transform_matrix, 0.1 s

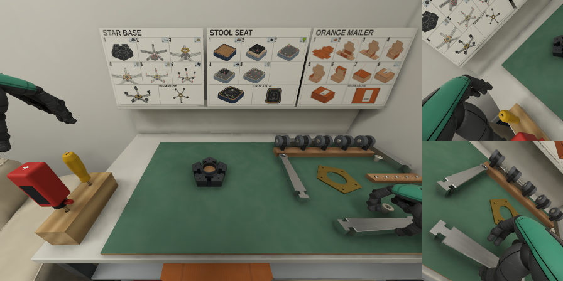R 387 -449 68, -1 0 -100, 100 3 -1, 44, tips 15 17 125, 24 76 125, 6 76 125, -10 40 66, -21 39 60. L 457 363 284, -1 -1 -100, -98 20 0, 96, tips 15 12 123, 21 -106 124, 4 -106 125, -13 -107 122, -28 -104 102. Base. Head 0 20. Camera 194 0 429, 84 0 -55, 0 -100 0
right matrix: -0.028 1.000 -0.006 0.387 1.000 0.028 -0.002 -0.449 -0.002 -0.006 -1.000 0.068; gripper: 0.044; thumb: 0.015 0.017 0.125; index: 0.024 0.076 0.125; middle: 0.006 0.076 0.125; ring: -0.010 0.040 0.066; little: -0.021 0.039 0.060
left matrix: -0.196 -0.980 -0.007 0.457 -0.980 0.197 -0.009 0.363 0.010 0.005 -1.000 0.284; gripper: 0.096; thumb: 0.015 0.012 0.123; index: 0.021 -0.106 0.124; middle: 0.004 -0.106 0.125; ring: -0.013 -0.107 0.122; little: -0.028 -0.104 0.102
base: 0.000 0.000 0.000
head: 0.001 0.352

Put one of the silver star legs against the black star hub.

right matrix: -0.027 1.000 -0.004 0.386 1.000 0.027 -0.003 -0.449 -0.003 -0.005 -1.000 0.068; index: 0.024 0.077 0.125; ring: -0.009 0.040 0.066; little: -0.021 0.040 0.059
left matrix: -0.196 -0.981 -0.004 0.457 -0.981 0.196 -0.009 0.363 0.009 0.003 -1.000 0.285
